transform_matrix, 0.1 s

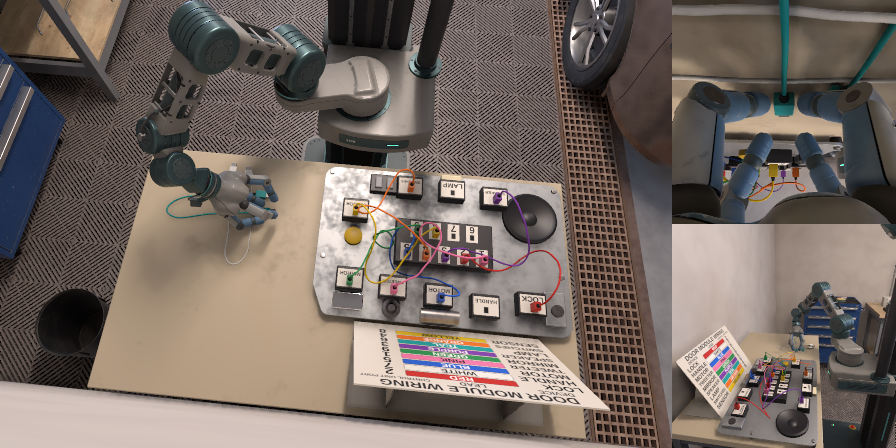R 384 -207 30, -9 62 -78, -78 45 44, 42, tips 0 -31 157, 30 0 157, 0 30 158, -30 0 157. Base. Camera 830 6 1074, -38 -3 -93, -11 99 1
matrix: -0.624 -0.776 -0.090 0.384 -0.647 0.449 0.616 -0.207 -0.438 0.443 -0.782 0.030; gripper: 0.042; thumb: 0.000 -0.031 0.157; index: 0.030 0.000 0.157; middle: 0.000 0.030 0.158; ring: -0.030 0.000 0.157
base: 0.000 0.000 0.000

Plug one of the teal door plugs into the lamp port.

matrix: -0.623 -0.777 -0.090 0.384 -0.648 0.448 0.615 -0.208 -0.438 0.441 -0.783 0.028; gripper: 0.019; thumb: 0.000 -0.019 0.157; index: 0.018 0.000 0.157; middle: 0.000 0.018 0.158; ring: -0.018 0.000 0.157
